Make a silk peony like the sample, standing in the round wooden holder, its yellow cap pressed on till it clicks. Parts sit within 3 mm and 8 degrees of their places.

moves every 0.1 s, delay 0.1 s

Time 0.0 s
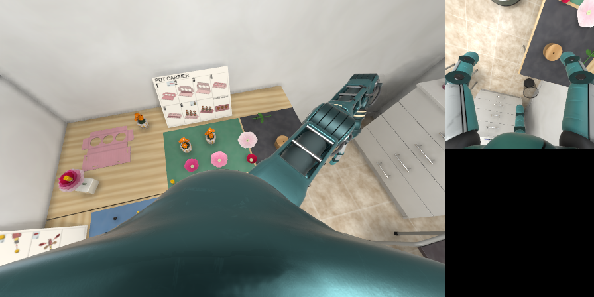C562 R603648334500600500501500600148t500416653i573542653m427542653e556579307

hold
B503500495
B512500483
B524499466
R501502502 B534498450
R502503504 B542498439
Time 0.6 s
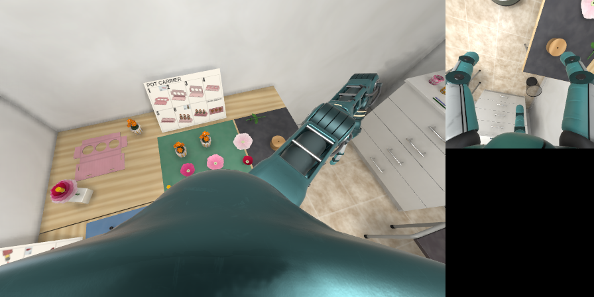C562 R603648334500600500501500600148t500416653i573542653m427542653e555580307

R502502503 B546497434
B548497431
B545497434
B540498443
B532498454
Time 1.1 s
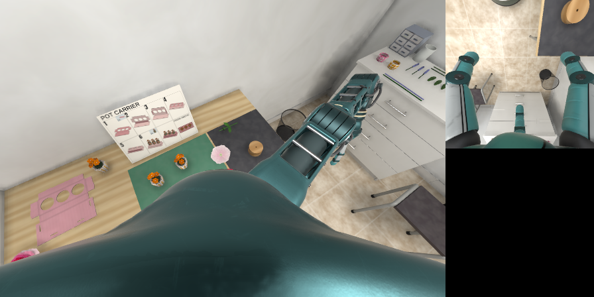C562 R603648334500600500501500600148t500416653i573542653m427542653e555579305

B521499470
R499499499 B510500488
R498498498 B507500505
B513500521
B523500537
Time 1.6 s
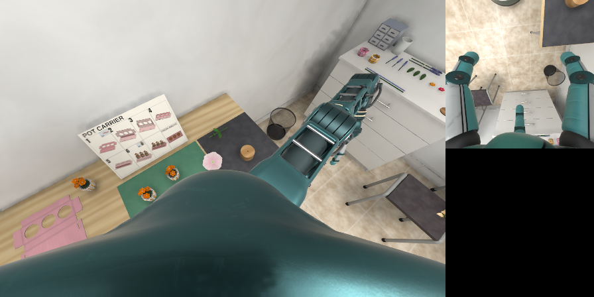C562 R603647335500600501501499600148t500416653i573542653m427542653e557579307

R498502506 B533501552
B540502564
B545503570
R498500502 B547503573
B546503571
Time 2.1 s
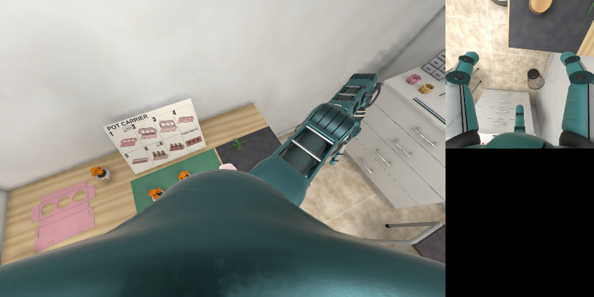C563 R602648334500600500501500600148t500416653i573542653m427542653e555579306

B543503566
B538502558
B530501545
B520501530
R501499496 B509501515
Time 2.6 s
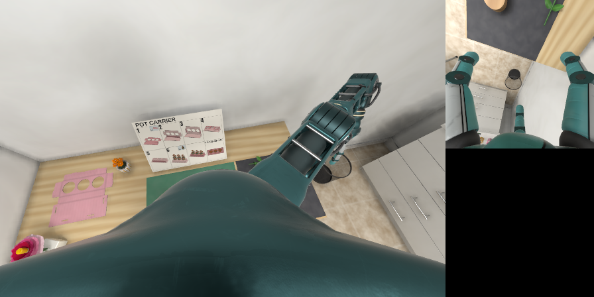C563 R603648334500600499501501600148t500416653i573542653m427542653e556579305

R501498494
hold
hold
hold
hold
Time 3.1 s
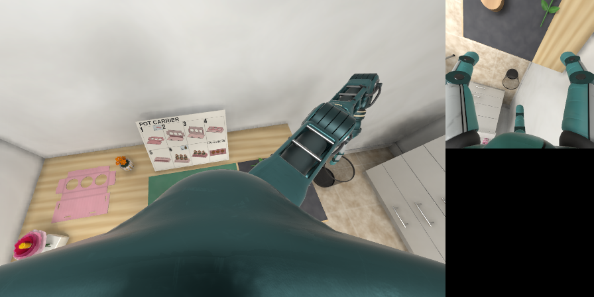C562 R603648334500600500501500600148t500416653i573542653m427542653e556579307

hold
hold
hold
hold
R498504503500498500500t500502500i499499500m501499500 B500500500
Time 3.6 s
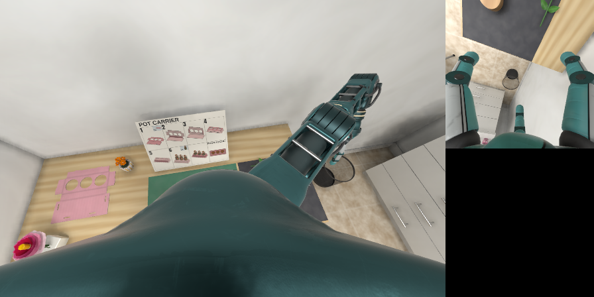C562 R603648335500600500500500600148t500416653i573542653m427542653e556579307

R494509507500496500500t500507500i494497500m506497500e494509501
R488517511501493500500t500512500i490494500m510494500
R484523514501489500500t500511500i490494500m510494500
R478529516501485500500t500508500i491495500m509495500
R473534518502483500500t500505500i491495500m509495500
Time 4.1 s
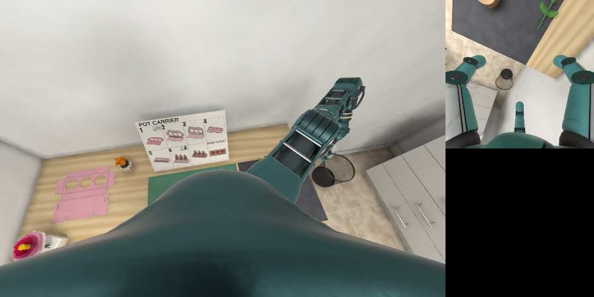C562 R596658340500600501484499599124t500430653i561535653m439535653e550589308

R470538517502482500500t500504500i491495500m509495500
R468537516501481500500t500506500i491495500m509495500
R466536513501480500500t500507500i491495500m509495500
R465536510501480500500t500508500i490494500m510494500
R463535507501480500500t500508500i490494500m510494500
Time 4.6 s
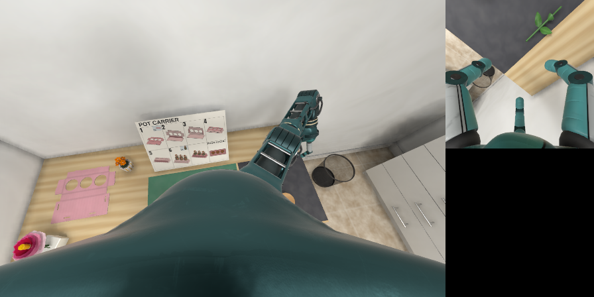C562 R578677348498600503450497587096t500439653i547527653m453527653e535608307

R462534504500480499500t500508500i490494500m510494500
R461533500500479499500t500508500i490494500m510494500
R460532498500478500500t500508500i489494500m511494500
R460531494500477499500t500510500i489494500m511494500
R461529491499478499500t500512500i489494500m511494500
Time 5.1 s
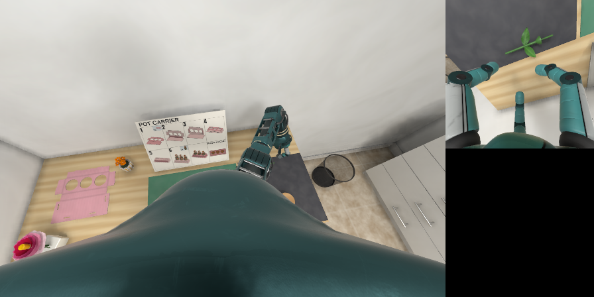C562 R558695348499600502420498560063t500453653i531518653m469518653e518625298

R465524488499480499500t500512500i489494500m511494500
R472518489500483499500t500513499i495497499m505497499
R480513491500488499500t500513499i495497499m505497499
R487508494500492500500t500510500i499499500m501499500
R494504497t500503498i491495497m509495497
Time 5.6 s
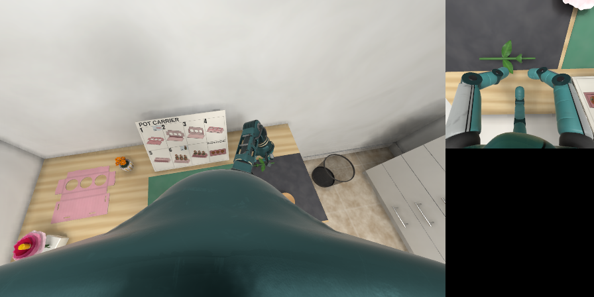C562 R544704343500600500407500536035t500472652i521512652m479512652e508634288

Rt500501500i499499500m501499500
Rt500502499i498499499m502499499
Rt500511497i491495495m509495495
R500501499t500500501i502501501m498501501
R502504494t500499501i500500501m500500501
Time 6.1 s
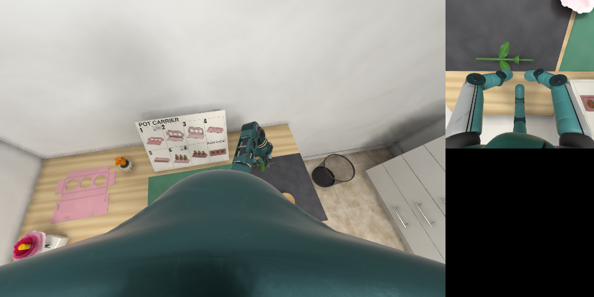C562 R543704343500600500406500535018t500479650i514508649m486508649e508634287

R504509489t500497502i507504503m493504503
R504518488
R503525491500499500500i503502501m497502501
R502524494
R501518499
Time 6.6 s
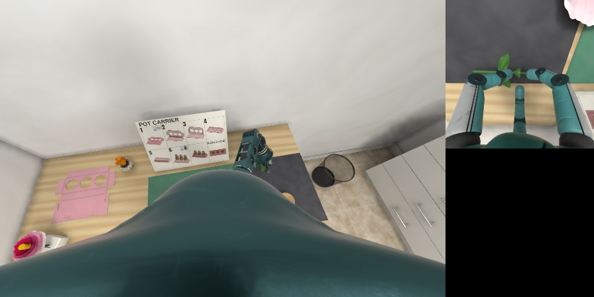C562 R545714338499600500406500534030t500476652i520512652m480512652e508635285

R500512501
R500508500
hold
hold
hold
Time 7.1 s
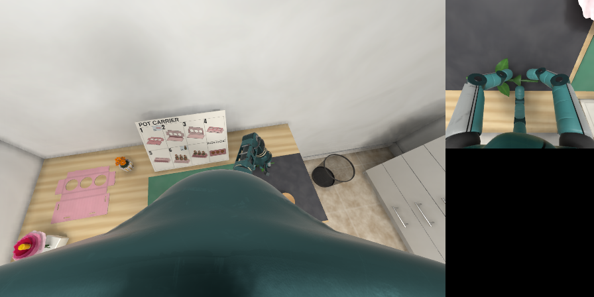C562 R545718338500600500406500534031t500476652i520512652m480512652e509634287

Rt500502500i498499500m502499500
Rt500504500i496498500m504498500
Rt500504500
Rt500504500i496498500m504498500
Rt500504500i496498500m504498500
Rt500504500i496497500m504497500
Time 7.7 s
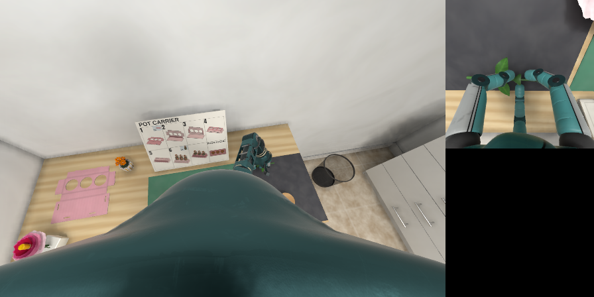C562 R545718338500600500406500534021t500482652i516509653m484509653e509634287

Rt500505500i495497500m500500499
Rt500505500i495497499m500500499
Rt500503500i494497499
Rt500500499i494497499
Rt500504498i497498498m506497497
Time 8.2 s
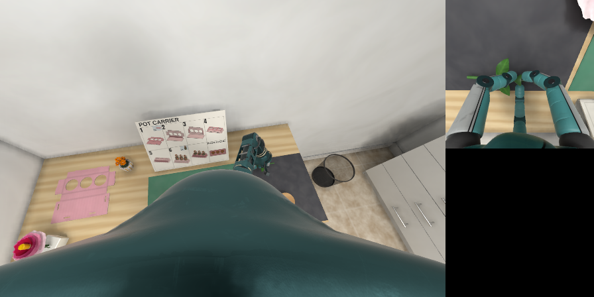C562 R545718338500600500406500534016t500484653i510506653m482510653e509634287

Rt500505498m507496497
hold
R500500501m505496498
Ri497498499
hold
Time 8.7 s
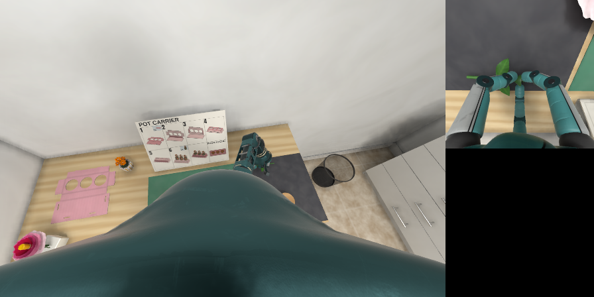C562 R545718338500600500406500534015t500486652i511506652m483510653e509634287

R500499500
R500496500
R500492500500501500500
R500489500503505503500
R501488499506509506500
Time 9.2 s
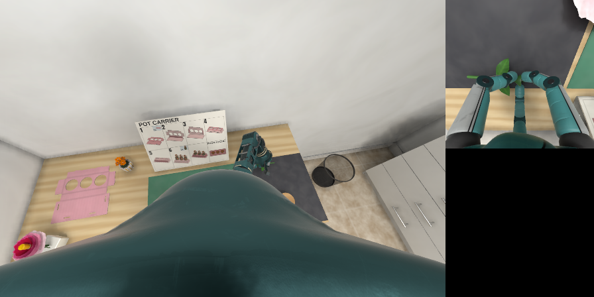C562 R545714338497600503408496539015t500486653i511506653m483510653e509635285

R504486499509513509500
R505483500512516510500
R507479502513517511500
R509477502513518512500
R511473504513518513500
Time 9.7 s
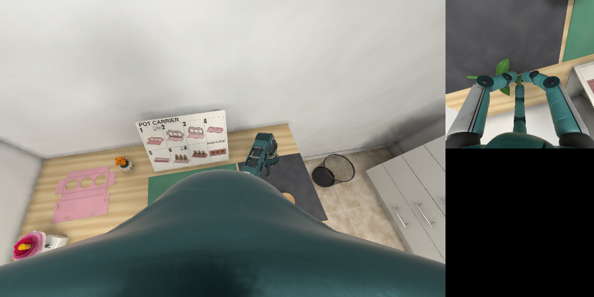C562 R548705339484595526424471559015t500486653i511506653m483510653e512637277

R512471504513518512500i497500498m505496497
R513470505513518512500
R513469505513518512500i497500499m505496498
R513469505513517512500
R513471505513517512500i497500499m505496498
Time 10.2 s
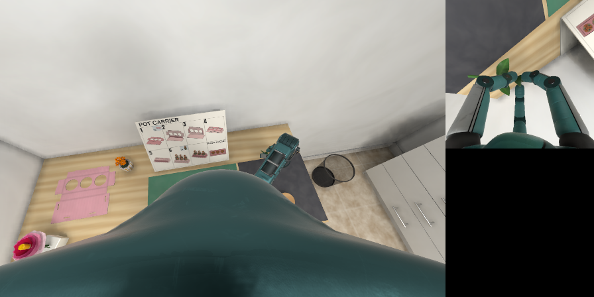C562 R554688343478581555456442568015t500486653i511506652m483510653e517638273

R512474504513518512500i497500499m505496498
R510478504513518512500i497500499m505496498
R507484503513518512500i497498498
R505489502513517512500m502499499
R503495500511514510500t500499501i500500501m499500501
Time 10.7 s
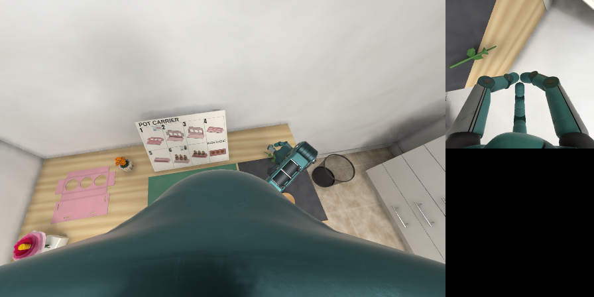C562 R559677345486558580496419558006t500490651i508504650m488507651e518639268

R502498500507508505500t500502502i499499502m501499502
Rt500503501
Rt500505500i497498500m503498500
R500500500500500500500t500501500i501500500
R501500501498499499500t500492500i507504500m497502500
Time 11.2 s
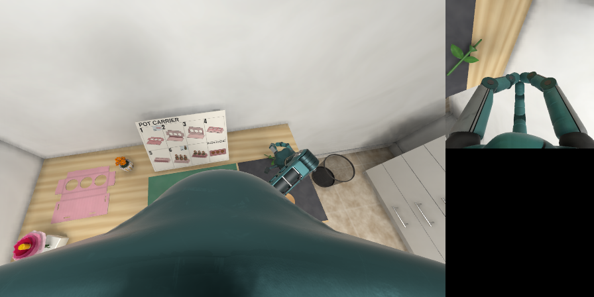C562 R560676345488555583501416555003t500492653i507504653m490506652e516640265

R503501503496498499500t500486499i512507499m491505500
R505501507492496497500t500487500i511507500m491505500
R507501510488494495500t500492500m493504500
R509500513483491494500
R510499514480490493500
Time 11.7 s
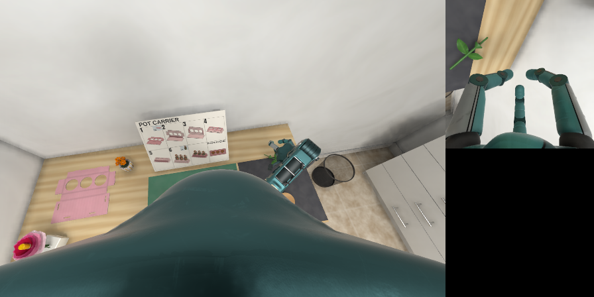C562 R563677349485569571490428569029t500477653i520511653m480511652e523635275

R509497514479489491500
R507497512478488491500
R505497511478487491500
R504498510479487490500
R503498509480487489500
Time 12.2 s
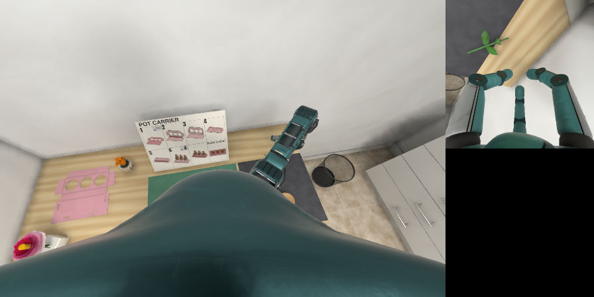C562 R567677354486593535463463585030t500477653i520512653m480512652e530622296

R502498509480487489500
R500497507482489490500
R499496506485490492500
R499496504489493494500
R500496502493495495500
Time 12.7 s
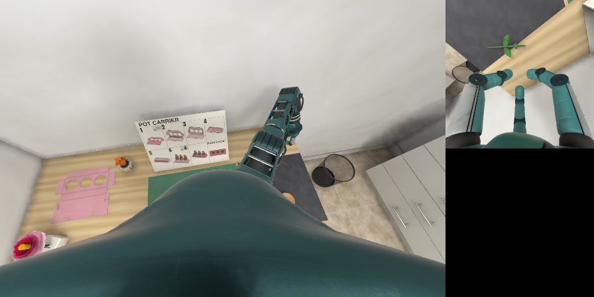C562 R567675357498600503443496582030t500477653i520512653m480512652e529607311

R500498500496498497500
hold
R500500500500500500500
hold
hold
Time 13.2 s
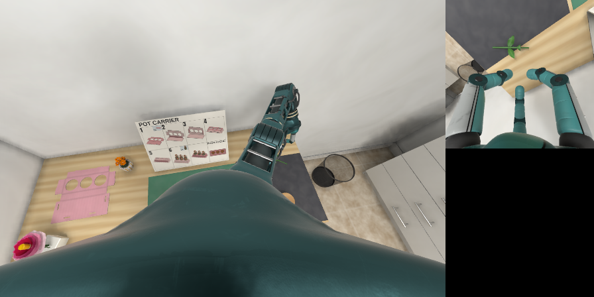C562 R568675357500600500441500581030t500477653i520512653m480512652e528605313

R500503500
R500508500e500508500
R500515500e500518499
R500522500e500522500
R500527501e501519502
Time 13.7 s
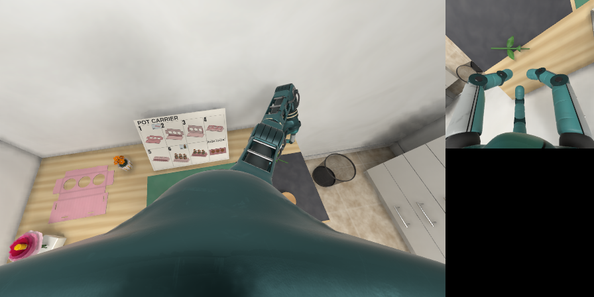C562 R568675357500600500441500581030t500477653i520512653m480512652e528605313

R500526501e501520501
R500523500e500521500
R500521500e500521500
R500521500e500521500
R500521500e500522500
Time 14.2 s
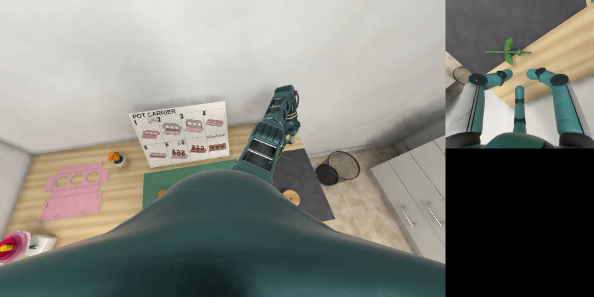C562 R568677357500600500441500581030t500477653i520512653m480512652e528605313

R500520500e500522499
R500520500e500521500
R500519500e500521500
R500515500e499523498
R500508500e499517498
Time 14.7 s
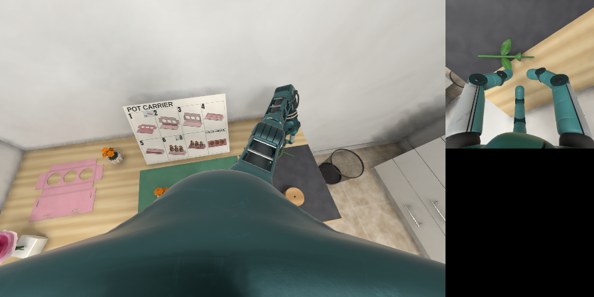C562 R568675357500600500441500581030t500477653i520512653m480512652e528605313

Re500506499
hold
hold
hold
R498501497
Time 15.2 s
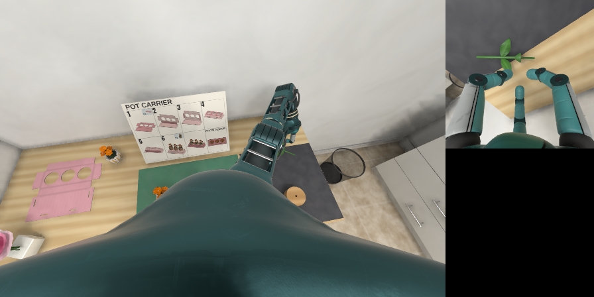C562 R568675357500600500441500581030t500477653i520512653m480512652e528605313

R496504493
R494512486500499500500
R493518483500498500500
R495521488
R498521496
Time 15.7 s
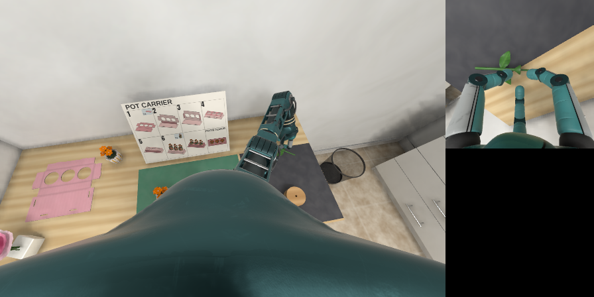C562 R565682351500600500440500580030t500477653i520512653m480512652e525615307

R500518499
R500514500
R500509500
R500505500
hold
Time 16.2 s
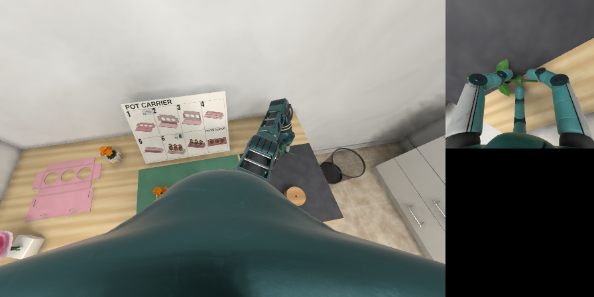C562 R565688351500600500440500580030t500477652i520512653m480512652e526613308

hold
Rt500503500i497498500m502499500
Rt500505500i495497500m504498500
Rt500505500m504498500
Rt500505500i495497500m504497500
Rt500505500i495497500m504497500
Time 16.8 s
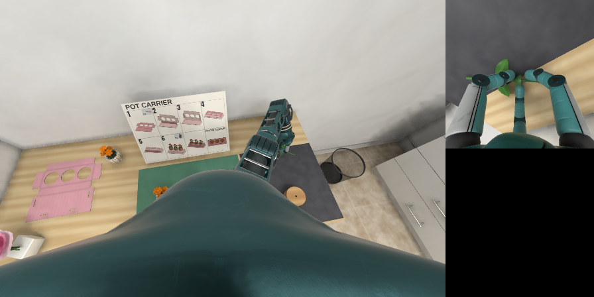C562 R565688351500600500440500580020t500482653i515509653m483510653e526613308

Rt500501500i495497500m501500500
Ri494497499
Ri494496499m500500499
Rt500505498i495497497m506496497
Rm508496497
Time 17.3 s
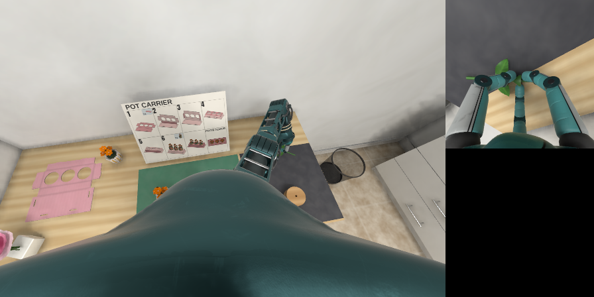C562 R565688351500600500440500580017t500483653i510506653m482510653e526613308

hold
Ri496498498
hold
hold
R500496500
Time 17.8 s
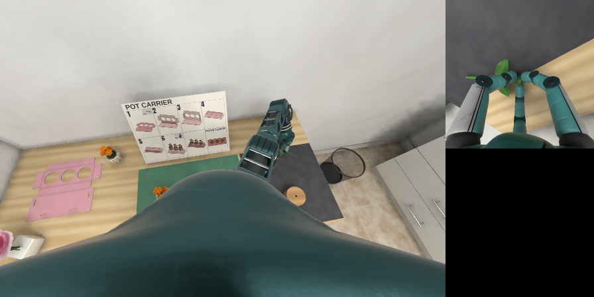C562 R565688351500600500440500580015t500485652i510506652m483510653e526613308

R500492500501500501500
R501492499504503503500
R502494497507508506500
R504495496511512510500
R506494497514515512500
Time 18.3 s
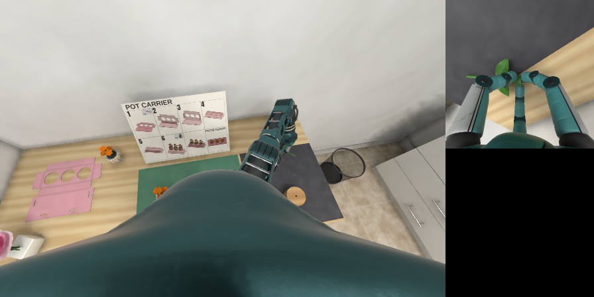C562 R566684350492599511449487585015t500485652i510506652m483510653e528617302

R506492497515516513500
R506489497515516513500
R507487498516516512500
R508486498517516512500
R509484498517515512500
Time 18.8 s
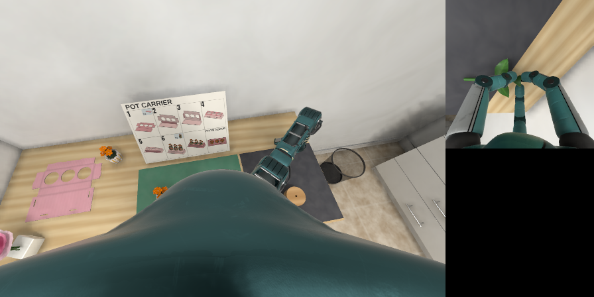C562 R569678350479588543482453586015t500485652i510506652m483510653e534623291

R510483497517515512500
R511482497518515512500i497499498m508497497
R512481495518515511500m508497497
R512480493518514511500m508497497
R513479492519514511500m508497497
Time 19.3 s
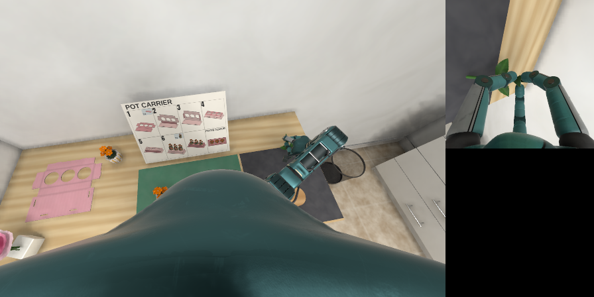C562 R575668349480564574516427567015t500485652i510506652m483510653e537628279

R513478490520514511500m508497497
R514477487520513510500m508497497
R513476483520512509500m508497497
R512476481521511509500m508497497
R510478481519510508500m508497497
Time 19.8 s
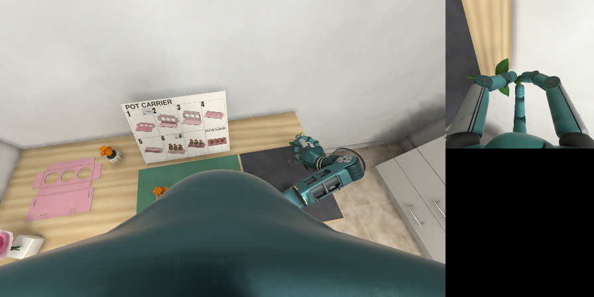C562 R582654341492529595543415529015t500485652i510506652m483510653e534633266

R508481483515508506500m508497497
R505486487511505504500m508497497
R502491492508503502500m508497497
R501496496m508497497
R500499499m508497497
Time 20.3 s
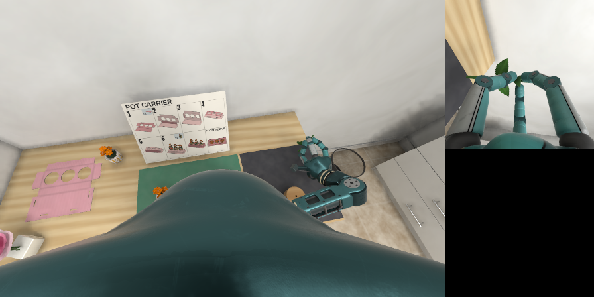C562 R585647335500510599550414509015t500485652i510506652m483510653e531635260

Rm508497497
Rm508497497
Rm508497497 B499500500
Rm508497497 B493500502
Rm508497497 B481500505
Rm508497497 B467500509
